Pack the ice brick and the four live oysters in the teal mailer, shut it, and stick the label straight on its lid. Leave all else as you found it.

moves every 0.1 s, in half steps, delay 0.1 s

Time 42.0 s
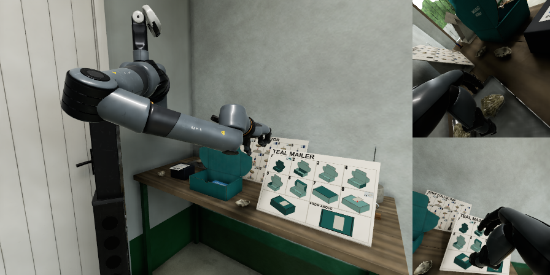C510 R544542435517585550578457546050t517514624i527580625m506580624r487541567e441497360 L504611630508599506437501578076t517499624i528406625m506406625r487460566e432536585

L498538498t500501500m500501500
L498522500t500493500i500504500m500506500r500500499
Lt500499500i500503500m500501500r500500501
Lt500494500i500504501m500503500r500500499
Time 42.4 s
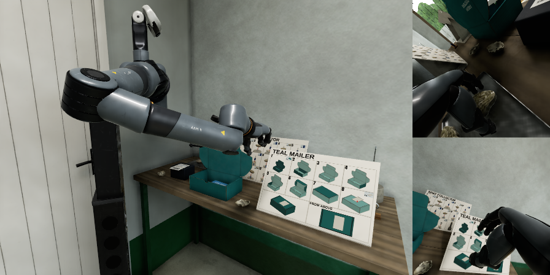C510 R544542435517585550578457546050t517514624i527580625m506580624r487541567e441497360 L504618629508599506440500580069t517495624i528409625m506410625r487460566e438534585

Lt500501499i500502500m500502500r500500501
Lt500495500i499508500m500508500
Lt500490500i499511500m500512500
Lt500488500i499512500m500512500
Lt500490500i499512500m500512500
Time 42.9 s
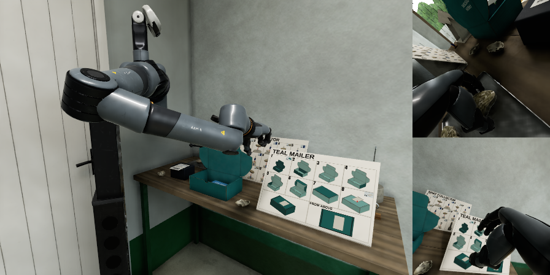C510 R544542435517585550578457546050t517514624i527580625m506580624r487541567e441497360 L504618629508599506440500580056t517490624i527417625m506418625r487460566e438534585

Lt500491500i499512500m500511500
Lt500498499i500500499m500502499
L502500500t500491498i500500499m500503498r500500498
Lt501483497i500502499m500506497r500500497
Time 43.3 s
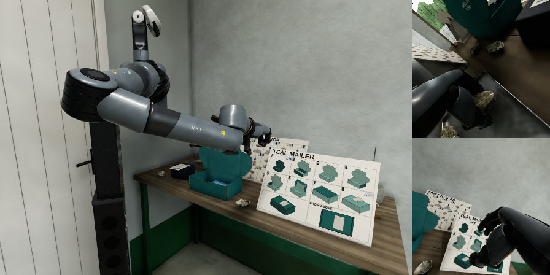C510 R544542435517585550578457546050t517514624i527580625m506580624r487541567e441497360 L504618630508599506439500580040t517484624i526429625m506426626r487460567e438535585

L500500500i500506499
Lt501482497i499510499m500513497r500500497
Li499509498m500512497r500500497
L500498500t500490498i499508499m500513497
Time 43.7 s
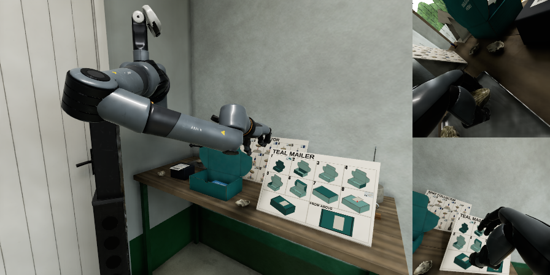C510 R544542435517585550578457546050t517514624i527580625m506580624r487541567e441497360 L504618630508599506439500580023t518471622i525433624m506430623r487460563e439534585

Lt500489497r500500497
Lt499487497m500511497
L500498500i500504499r500500497
L500494500t499489497i500502500m500508498r500499497
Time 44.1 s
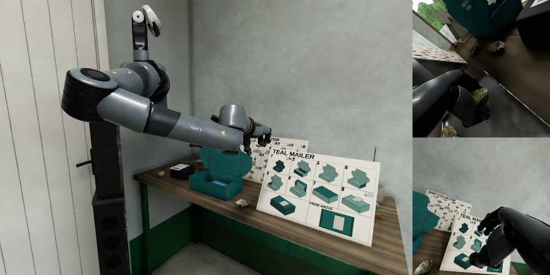C510 R544542435517585550578457546050t517514624i527580625m506580624r487541567e441497360 L504618630508599506439500580018t518471622i525438623m506435623r487459560e439534585

L500482500t499493498i500501500m500506498
L500468500t498496499i500499501m500504499
L498454500t498498500i500498501r500499498
L498446500t498500500i500497501m500502500r500499499
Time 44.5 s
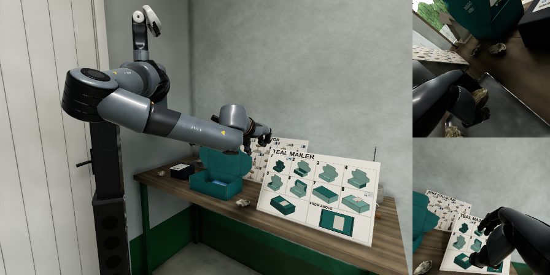C510 R544542435517585550578457546050t517514624i527580625m506580624r487541567e441497360 L504613630508599506440500580019t518472623i525437624m506435624r487458558e433536585

L500464500t498500500r500500501
Lt499501500r500501503
L500500500t500501500m500501499r500501504
Lr500501504
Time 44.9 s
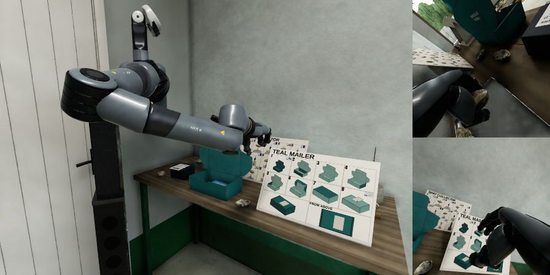C510 R543541435517585550578457546050t517514624i527580625m506580624r487541567e441497360 L504606630508599506439500580022t516473623i525435624m506435625r487458558e431536586

L498494498t501501500i500499500r500501503
L491464484497500503500m500501500r500501503
L482430469497500505500
L481406457496500507500t500498500i500501500
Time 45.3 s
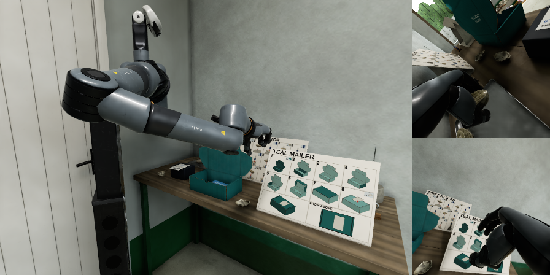C510 R544542435517585550578457546050t517514624i527580625m506580624r487541567e441497360 L503603628507600505439500580024t517475623i525435624m506434624r487460562e428537585

L483394447496500509500t500496500m500502499
L490390442494500509500r500499499
L498390438494500509500i500501500m500503499r500499498
L505390433493498511500t500499500
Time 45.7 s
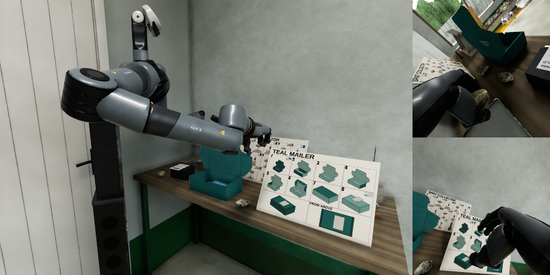C510 R543541435517585550578457546050t517514624i527580625m506580624r487541567e441497360 L499581617502600503439498580022t517474623i525435624m506434625r487460563e417539584

L510392428493498511500r500501500e491478521
L518396422494500509500e490462537
L521404417496500507500t499500500m500502500r500500502e497456540
L525412409497498505500i500499500r500500502e509464533
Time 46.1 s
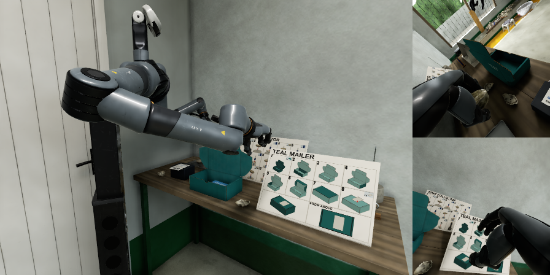C510 R544542435517585550578457546050t517514624i527580625m506580624r487541567e442497360 L501558601494600501439496579022t517474624i525436624m506435625r487460562e414534589

L528418402495496505500e524478520
L528430394495496505500e538492506
L528444387497496503500m500501499r500500501e543500500
L525464381500496500500e541508493
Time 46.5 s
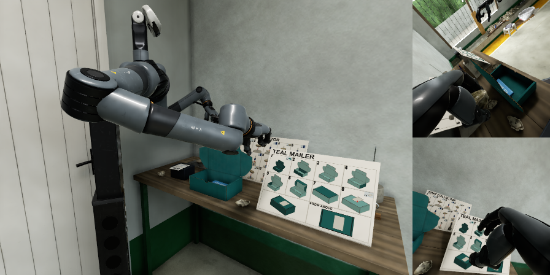C510 R543541435517585550578457546050t517514624i527580625m506580624r487541567e441497360 L506540580490599499437495578023t516475624i525435624m506435625r487460564e419529593

L521480378502496498500t501500500r500500501
L516500374503494497500
L512520376501494494500
L508540381502494492500e518536465
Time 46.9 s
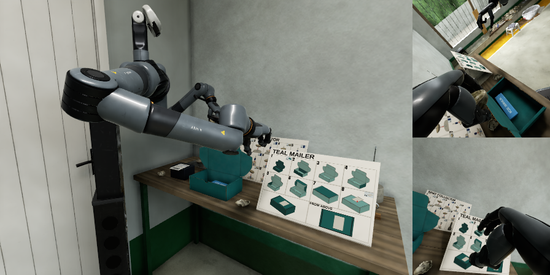C510 R544542435517585550578457546050t517514624i527580625m506580624r487541567e441497360 L511535553490600501434493575023t517475624i525435624m506435625r487460565e427531591

L507554387504492491500e512544456
L504572398506492491500t499499500e498540456
L503588413507492489500r500500501
L503606433507490487500
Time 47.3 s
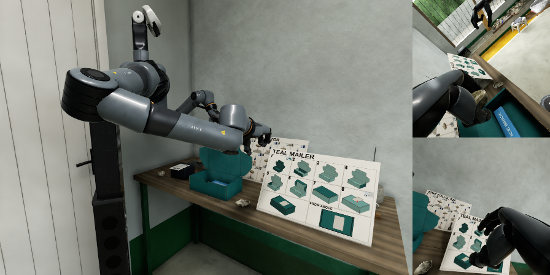C510 R544542435517585550578457546050t517514624i527580625m506580624r487541567e441497360 L513547528495600504430494571024t517475624i525435624m506435625r487460565e430538583

L502618453507490487500
L504630480507492487500
L505638503507492485500
L506632520507492485500
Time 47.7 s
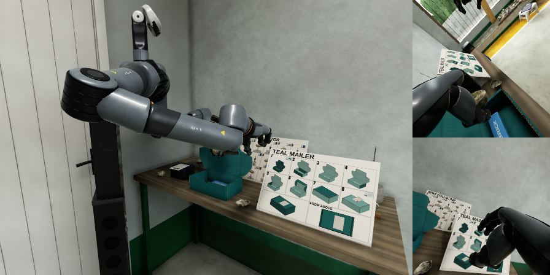C510 R544542435517585550578457546050t517514624i527580625m506580624r487541567e441497360 L514572517503600509425497566023t517475624i525435624m506435625r487460566e422545576

L506612530507494489500
L503568523504496493500
hold
hold
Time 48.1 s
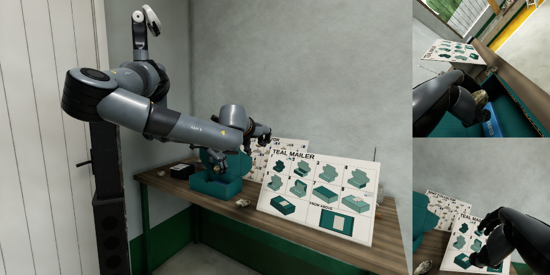C510 R544542435517585550578457546050t517514624i527580625m506580624r487541567e441497360 L516594521510599513421500562024t517475624i525435624m506435625r487460565e414547573

hold
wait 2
L500502502
L500502502
hold
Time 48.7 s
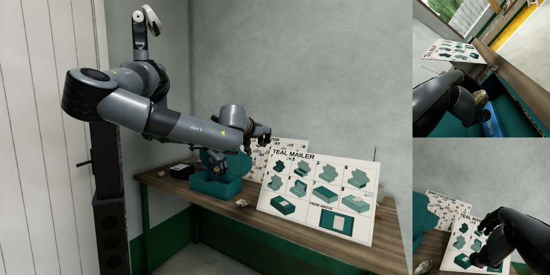C510 R544542435517585550578457546050t517514624i527580625m506580624r487541567e441497360 L516595522511598513421501562024t517475624i525435624m506434625r487460565e414547573

hold
L507538497
L513578495
L508586494
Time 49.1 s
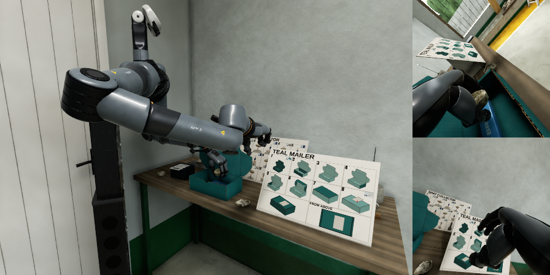C510 R543542435517585550578457546050t517514624i527580625m506580624r487541567e441497360 L517601521511599513421500562024t517475624i525435624m506434625r487460565e414548572

L499576494
L492562492
L492548492m500501500
L495524495t500499500
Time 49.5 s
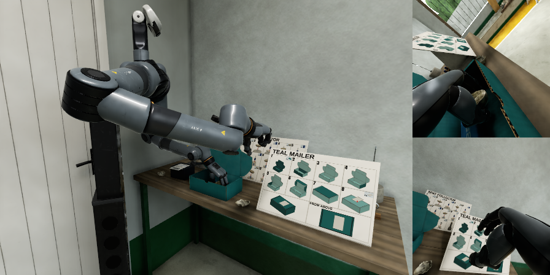C510 R544542435517585550578457546050t517514624i527580625m506580624r487541567e441497360 L517617520511599513421500562024t517475624i525435624m506434625r487460565e415550567

Lt500501500m500499500
Lt500502500i500498500m500499500
Lt500503500i500497500m500498500
Lt500503500i500496500m500497500
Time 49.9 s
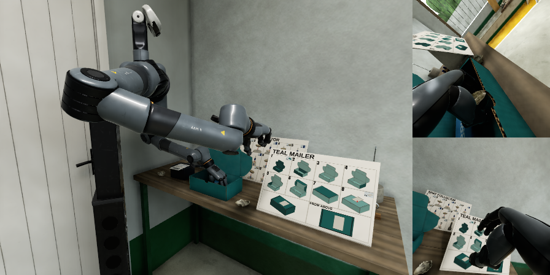C510 R544542435517585550578457546050t517514624i527580625m506580624r487541567e441497360 L516619519511599513421500562026t517476624i525434624m506433625r487460566e415551565

Lt500505500i501494500m500493499
Lt500509500i501489500m500487499
Lt500512499i501487500m500483498
Lm500488499r500500501
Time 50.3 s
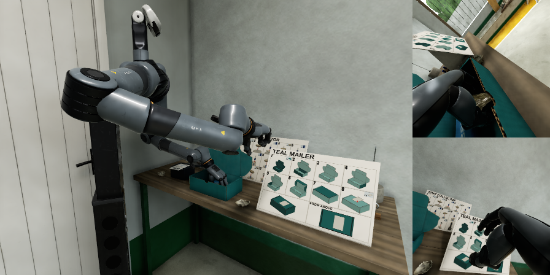C510 R544542435517585550578457546050t517514624i527580625m506580624r487541567e441497360 L516619519511598513421501562043t517483624i526425625m506423624r487460566e415551565

Lt500504500m500496500
Lm500502501
hold
Lt500499500
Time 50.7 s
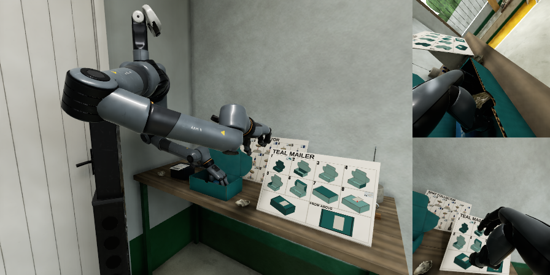C510 R544542435517585550578457546050t517514624i527580625m506580624r487541567e441497360 L516619519511598513421500562056t517490624i527418624m506416624r487460567e415551565

hold
L500476500
L502436500
L507402506
L516382512500502502500
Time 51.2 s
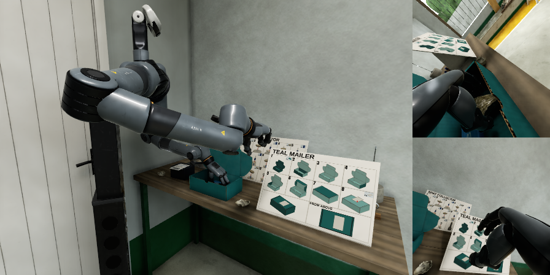C510 R544542435517585550578457546050t517514624i527580625m506580624r487541567e441497360 L517612519511598513421501562055t517489624i527418624m506417625r487460567e414550567

L524374512497504505500
L527372506494506507500
L527372506492506508500i500499500e555480527
L524370512490506508500e556478525
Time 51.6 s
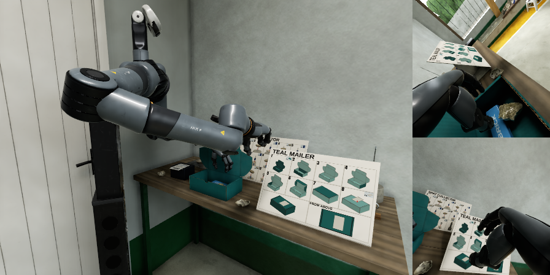C510 R543542435517585550578457546050t517514624i527580625m506580624r487541567e441497360 L521585521509599511423500564055t517489624i527418624m506417625r487460567e421545575

L517370522490504508500t500502500i500498500m500499500
L510374537492504510500
L504382556492500510500t500503500i500497500m500497500
L495394575492494510500
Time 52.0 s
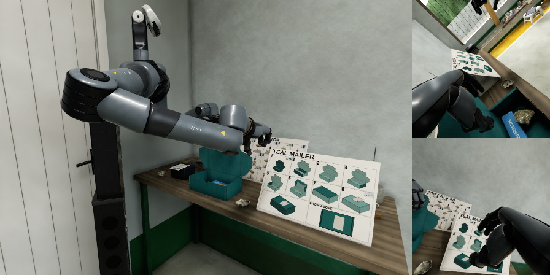C510 R544542435517585550578457546050t517514624i527580625m506580624r487541567e441497360 L524557526504600504425500566057t517490624i527416624m506417625r487460567e432539582

L487414593493488513500t500503500i500497500m500497500
L477436610495480513500e479476530
L469466620497468512500t500503500i500497500m500497500e456486523
L464498623502458511500
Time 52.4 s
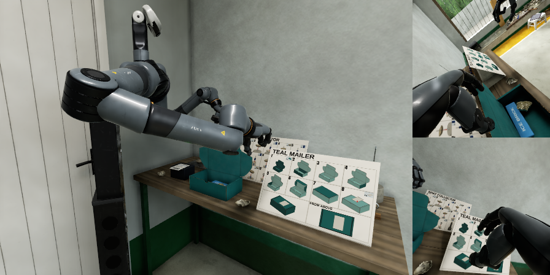C510 R544542435517585550578457546050t517514624i527580625m506580624r487541567e441497360 L522538546496600499420497559063t517493624i527413624m506413625r487460567e432532589

L464524621506450510500t500503500i500497500m500497500
L465546617508444510500
L466562613510440508500t500504500i500497500m500497500
L467572607513436507500
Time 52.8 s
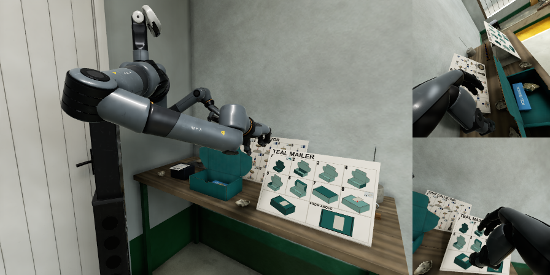C510 R543541435517585550578457546050t517514624i527580625m506580624r487541567e441497360 L514541572489599498404490526069t517496624i527410625m506410625r487460567e417531592

L469580602513434505500t500503500i500497500m500497500
L469584600514432503500t500502500e455520471
L468586597514430503500t500503500i500497500m500497500
L466586595514428503500
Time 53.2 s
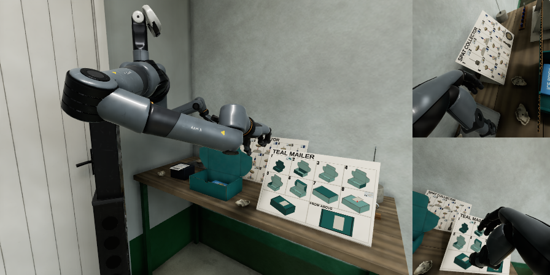C510 R544542435517585550578457546050t517514624i527580625m506580624r487541567e441497360 L507558595486599500404486476075t517499624i528407625m506407625r487460567e404534588

L466584595514428501500t500502500i500498500m500498500
L466582595514430501500
L466578595513430499500m500499500
L466574597511430498500
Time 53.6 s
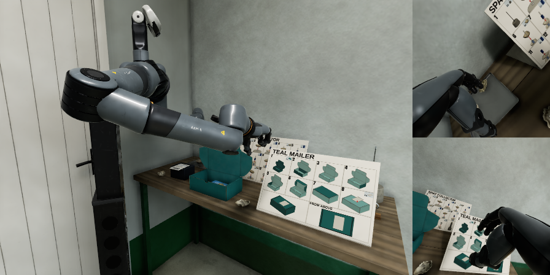C510 R544542435517585550578457546050t517514624i527580625m506580624r487541567e441497360 L500575616484599501430489429080t516502624i528405625m506405625r487460567e402539581

L463570602511430498500
L459568608511428496500
L459564608512428494500e549506501
L461556602510430494500
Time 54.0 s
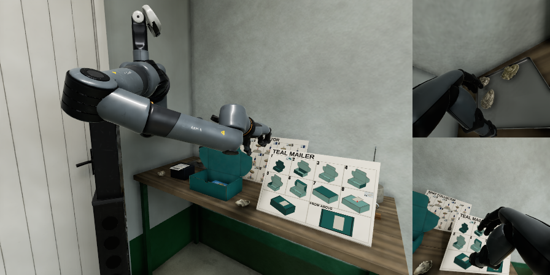C510 R544542435517585550578457546050t517514624i527580625m506580624r487541567e441497360 L492591638486599499477496403081t516502624i528405625m506405625r487460567e409543578

L469538575507446495500
L484518533504474499500
hold
hold
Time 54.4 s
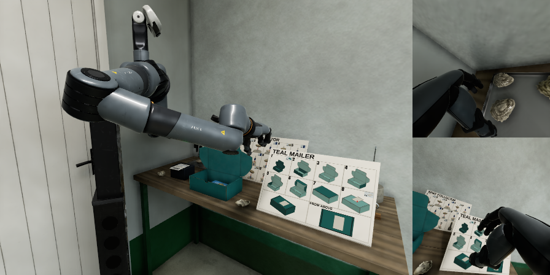C510 R544542435517585550578457546050t517514624i527580625m506580624r487541567e441497360 L486599654490599498515500401081t516502624i528405625m506405625r487460567e419543579

hold
L500502502
L504518501
L510544500
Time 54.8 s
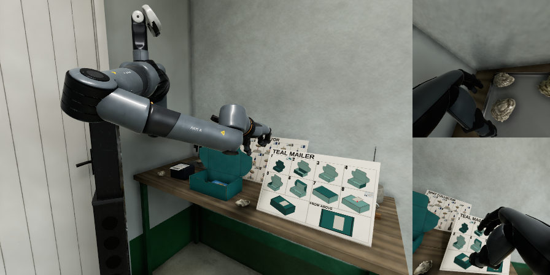C510 R543542435517585550578457546050t517514624i527580625m506580624r487541567e441497360 L486599654490599499515501401081t516502624i528405625m506405625r487460567e419543579

L515560497t500498500i500502500m500501500
L515560497t501493501i500504501m500504500r500500499
L509554498t500496500i500505500m500505500r500501500
L502546498t500497500i500502500m500502500r500500499
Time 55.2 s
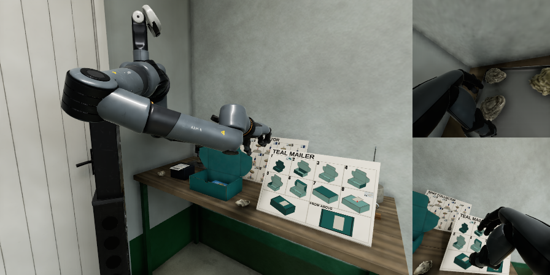C510 R544542435517585550578457546050t517514624i527580625m506580624r487541567e441497360 L488610654489599499515500401077t517500624i528406625m506406625r487460567e425544577

L500532500t500491500i500505500m500504500r500500498
L500514500t500501500i500501500m500501500r500500501
Lt500494500i500504500m500505500r500500499
Lt500504499i500498500m500499500r500500501
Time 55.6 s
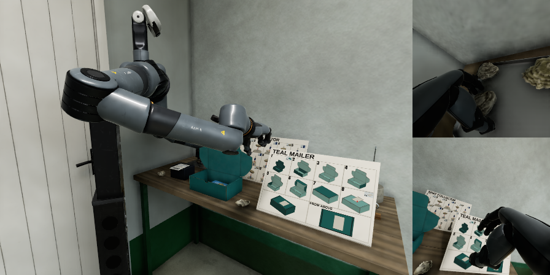C510 R544542435517585550578457546050t517514624i527580625m506580624r487541567e441497360 L489617654489599499515501401066t517493624i527411625m506410625r487460565e428544577

Lt500497499i500504500m500505500
Lt500493500i499509500m500510500r500500501
L498502500t500488500i499511500m500512500
Lt500488500i499511500m500512500
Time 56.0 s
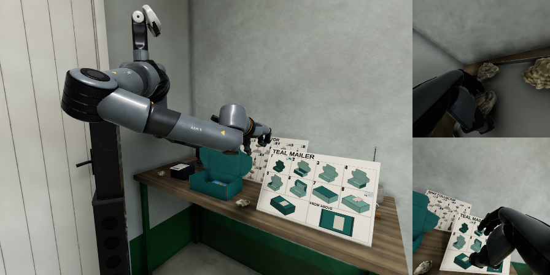C510 R544542435517585550578457546050t517514624i527580625m506580624r487541567e441497360 L489617654490599499515501401055t517490624i527418625m506418625r487460566e428544577

L500500500t500490500i499512500m500512500
Lt500500499i500501500m500502500
Lt500493499i500501499m500504498r500500498
Lt501485497i500503498m500507496r500500497
